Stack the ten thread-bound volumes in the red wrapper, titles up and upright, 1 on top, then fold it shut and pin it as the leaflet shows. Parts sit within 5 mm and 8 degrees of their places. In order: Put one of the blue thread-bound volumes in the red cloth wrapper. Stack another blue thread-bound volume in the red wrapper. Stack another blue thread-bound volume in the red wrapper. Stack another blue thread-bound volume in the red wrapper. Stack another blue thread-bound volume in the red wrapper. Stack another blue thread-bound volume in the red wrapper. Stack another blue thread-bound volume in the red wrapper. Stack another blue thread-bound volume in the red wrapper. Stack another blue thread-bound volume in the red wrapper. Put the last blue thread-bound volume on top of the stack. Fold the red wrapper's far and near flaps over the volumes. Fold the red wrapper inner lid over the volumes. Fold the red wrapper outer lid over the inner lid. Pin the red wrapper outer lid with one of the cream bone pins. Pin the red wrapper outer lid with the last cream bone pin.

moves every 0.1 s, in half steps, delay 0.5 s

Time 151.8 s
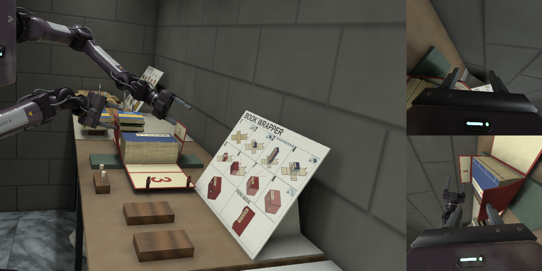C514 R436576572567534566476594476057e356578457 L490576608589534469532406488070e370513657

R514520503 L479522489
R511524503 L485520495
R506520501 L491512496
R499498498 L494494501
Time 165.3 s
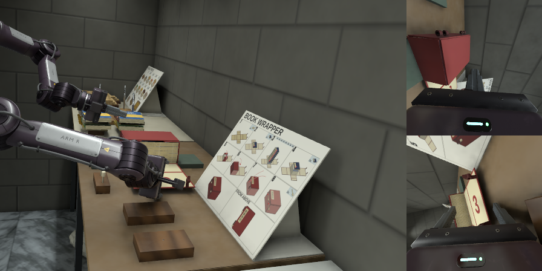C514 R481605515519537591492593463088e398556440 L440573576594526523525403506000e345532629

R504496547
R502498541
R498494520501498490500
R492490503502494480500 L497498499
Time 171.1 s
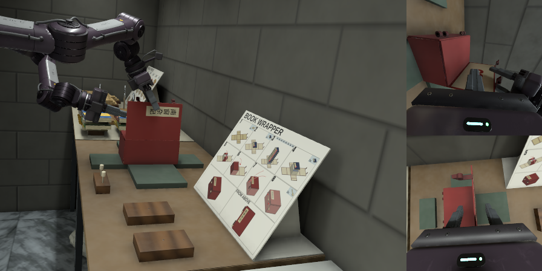C514 R466563570548587513533496406059e415512490 L440573577594526523525403506000e345532629

R482500539515498517500
R484498536521498522500
R486500530524498523500 L498500497501500502500
R486504527525498522500 L494506506498500508500
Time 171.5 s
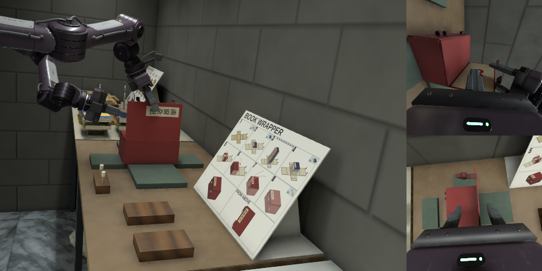C514 R464564574547587515533499406060e414512492 L440573577594526523525403506000e345532629

R487506525526496524500 L488514519495498515500
R487508525526496524500 L485520526494500518500
R488512526525494522500 L485522526494500518500
R489516524525494522500 L484526524494500518500
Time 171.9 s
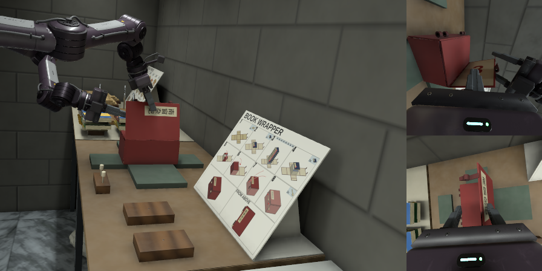C514 R461565584535590527533516407060e413511495 L440573577594526523525403506000e344532629

R489516521527494521500 L487528520496500519500e460510508
R489516524528494518500 L489530516497502518500
R487516525528494518500e490534506 L491530515496502517500
R487526517524496516500 L488526515495500515500
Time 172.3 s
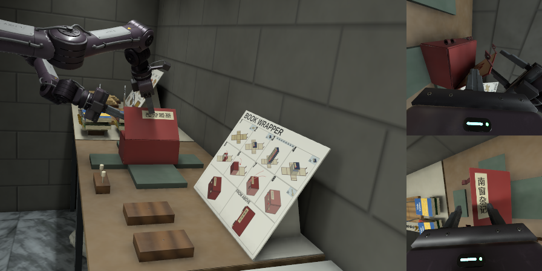C514 R459567590518587545530539413060e413516493 L438577582590537523536407509000e336533634

R493532507521498511500 L487520513497500514500
R497522499513498506500 L486520508499500510500
L488518503
L483512496
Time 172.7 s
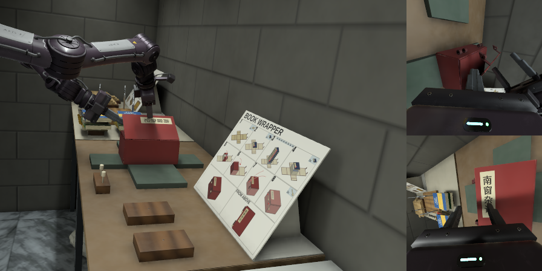C514 R457571596503578563527560425060e413522491 L436583587584550521548413512000e327535636

L480502494
L475496490500500500500
L471496487
L480496491
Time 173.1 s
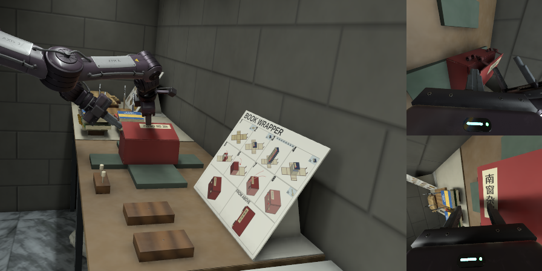C514 R456577598496569572523571433060e412530490 L433588590580557520555418514000e323537636

hold
hold
hold
hold
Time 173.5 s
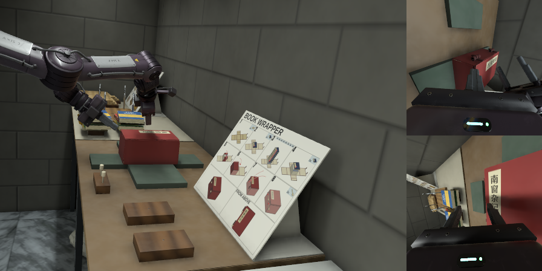C514 R456577599496569572523571433060e412530490 L429589589579557520556418514000e321536637

R497496495
R497498492 L500498493
hold
hold
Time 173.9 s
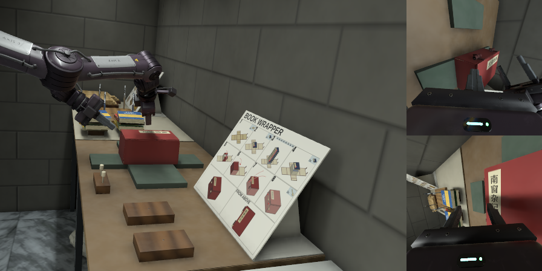C514 R456577599496569572523571433060e412530490 L427589588579557520556418514000e320536638

hold
hold
R498516497 L490496485494496501510
R498534497 L484492467486492504509
R495532496 L479492452478488507500
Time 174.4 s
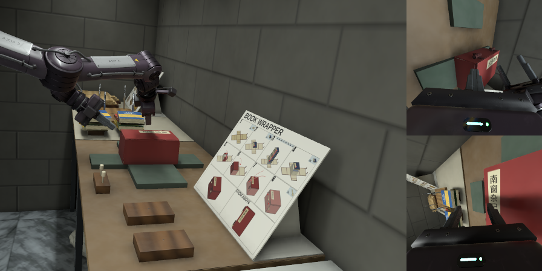C514 R456577598496569572523571433060e412530490 L427589587579557520556418514000e320536637

R497522495 L476492442474484507512
L481494439472482508500
R497502495 L487498442472480508506
L494506445471480506500
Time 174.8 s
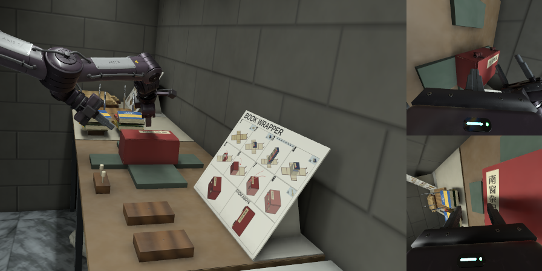C514 R456579598496569572523571433060e411530490 L426588585579559520556419518000e320537637

L499510446471482506507
L502510447470482509500
L501510445470482509500
L501512445471482506500
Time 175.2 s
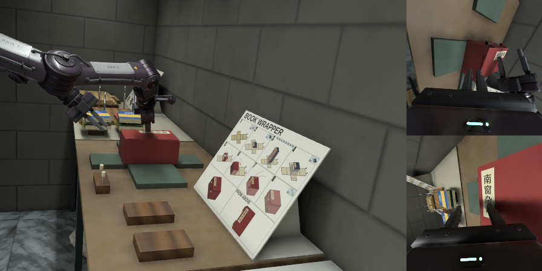C514 R456583598496569572523571433060e411532490 L422587573573567516556428541008e321550630

L504510446471482506505
L504510446471482506500
L503510444471482506503
L501508445471482506500
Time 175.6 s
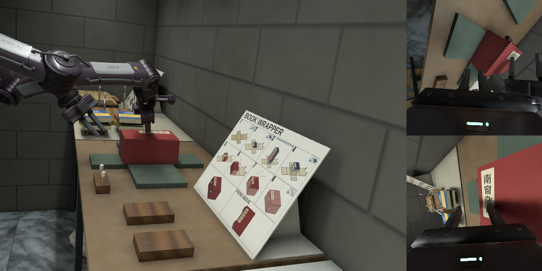C514 R456583598497569572523571433060e411532490 L422589562566574510553444564018e321569610

L502510447472482508500
L504508446471482506500
L506510445471484506504
L508514445475486506500
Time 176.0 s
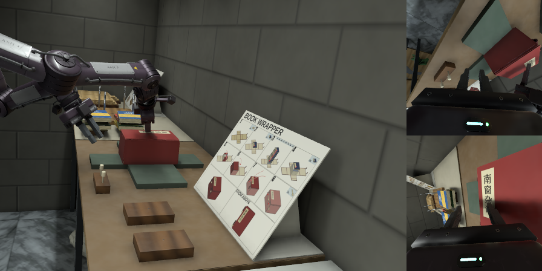C514 R456583598497569572523571434060e411532490 L423592550561579501545464582026e321577594

L512518448480488505500
L517518459487492501500
L515518472e530490514
L509512485e522492510
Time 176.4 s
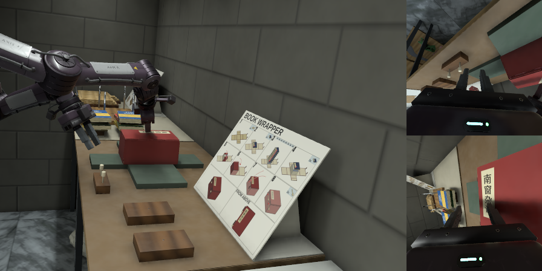C514 R456583598497569572523571434060e411532490 L424594537557582491534486593030e321580583

Le509498499
hold
hold
hold
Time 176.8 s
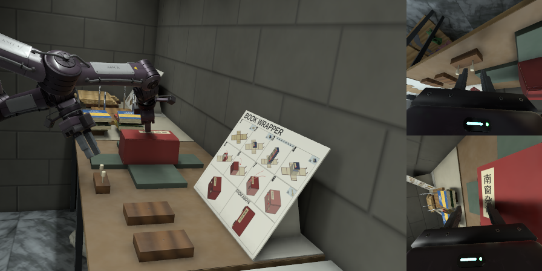C514 R456583598497569572523571434060e411532490 L427598527555582485527499596030e324580579

hold
hold
hold
L498500501
hold
